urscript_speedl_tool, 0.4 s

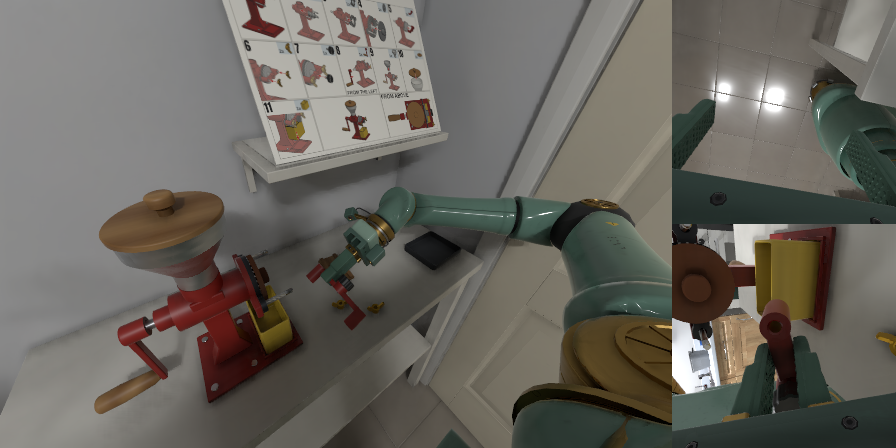R -12 341 311, -72 48 -50, 24 85 47, 18. L -515 274 -159, 0 100 0, 82 0 57, 110. Base. Head -34 34. Camera 456, 0 56 83, 100 0 0

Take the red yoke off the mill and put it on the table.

speedl(in_tool([-0.067, 0.052, -0.031, -0.59, -0.20, -0.32]), a=5) # right
rq_move(255) # right
speedl(in_tool([0.000, 0.000, 0.000, 0.00, 0.00, 0.00]), a=5) # left
rq_move(0) # left
set_base([0.000, 0.000, 0.000])
set_head([0.00, 0.00])
